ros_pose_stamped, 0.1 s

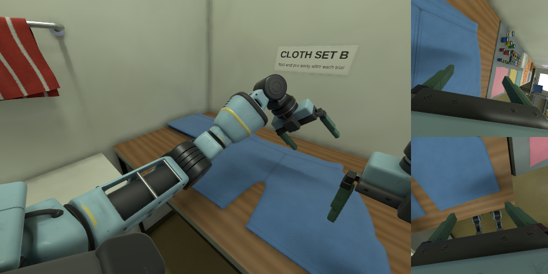R 498 -5 161, 0 0 -100, 0 -100 0, 110. L 744 168 166, 40 -60 -69, 3 -74 67, 110. Base. Head 48 28. Camera 214 68 405, 59 66 -47, 74 -67 0
right_pose: {position: {x: 0.4985, y: -0.0054, z: 0.1610}, orientation: {x: 1.000, y: 0.000, z: 0.000, w: 0.000}}
right_gripper: {position: 0.1100}
left_pose: {position: {x: 0.7435, y: 0.1678, z: 0.1665}, orientation: {x: 0.914, y: 0.086, z: 0.188, w: 0.348}}
left_gripper: {position: 0.1100}
base: {forward: 0.0000, left: 0.0000, turn_left: 0.000}
head: {pan: 0.838, tilt: 0.490}

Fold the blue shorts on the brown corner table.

right_pose: {position: {x: 0.4984, y: -0.0055, z: 0.1614}, orientation: {x: 1.000, y: 0.000, z: 0.000, w: 0.000}}
left_pose: {position: {x: 0.7497, y: 0.1300, z: 0.1587}, orientation: {x: 0.941, y: 0.079, z: 0.186, w: 0.271}}
head: {pan: 0.836, tilt: 0.492}
